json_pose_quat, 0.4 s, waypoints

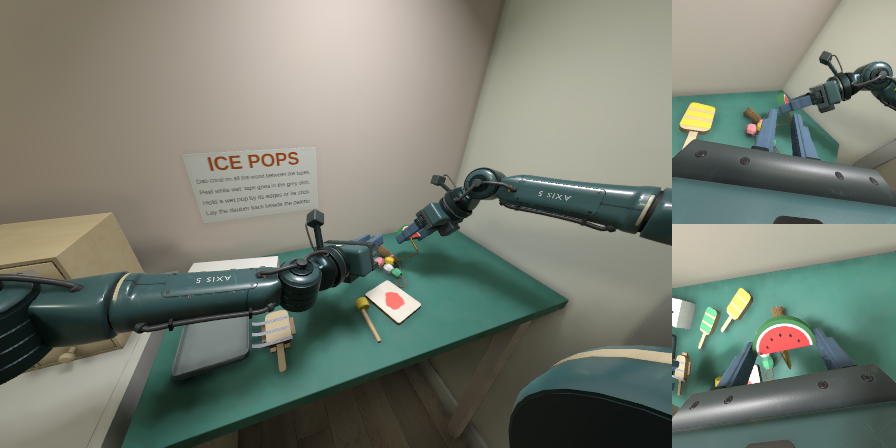R 504 -411 87, 49 33 -81, 21 -94 -25, 78. L 461 -262 139, 46 -88 -12, -82 -47 33, 20. Base. Camera 113 -35 400, 81 -33 -48, -38 -92 0
{"right": {"position": [0.504, -0.411, 0.087], "rotation": [0.153, -0.948, -0.068, -0.272], "gripper": 0.078}, "left": {"position": [0.461, -0.262, 0.139], "rotation": [0.435, 0.695, -0.274, 0.502], "gripper": 0.020}, "base": [0.000, 0.000, 0.000]}

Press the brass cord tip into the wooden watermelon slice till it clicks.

{"right": {"position": [0.496, -0.443, 0.061], "rotation": [0.072, -0.989, 0.020, -0.127], "gripper": 0.069}}
